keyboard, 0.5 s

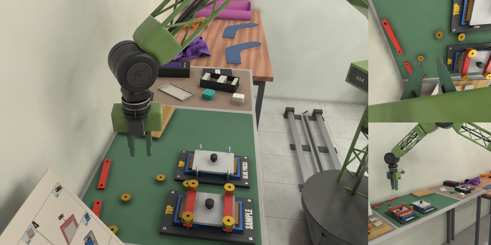R -106 522 613, 0 100 0, 100 0 4, 30. Base. Camera 1470, 0 57 82, 100 0 0

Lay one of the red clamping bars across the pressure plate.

B 15 25 -1.2
